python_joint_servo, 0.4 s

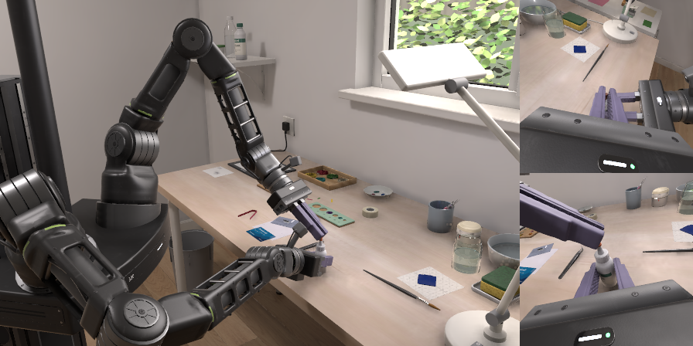R joints 39 105 63 101 48 -20 16, 544 210 34, 37 84 -39, 91 -41 0, 29. L joints -16 26 -40 134 118 39 20, 540 207 107, 69 -37 -62, -47 -88 0, 7. Torso joints 513. Camera 653 -858 636, -22 92 -33, 97 23 -3
right.servo_j([0.678, 1.829, 1.098, 1.759, 0.830, -0.352, 0.275])
right.gripper.move(0.029)
left.servo_j([-0.286, 0.456, -0.698, 2.336, 2.056, 0.677, 0.342])
left.gripper.move(0.007)
torso.move(0.513)

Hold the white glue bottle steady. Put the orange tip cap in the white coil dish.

right.servo_j([0.679, 1.829, 1.098, 1.760, 0.828, -0.351, 0.275])
right.gripper.move(0.025)
left.servo_j([-0.292, 0.438, -0.700, 2.339, 2.045, 0.663, 0.352])
left.gripper.move(0.000)
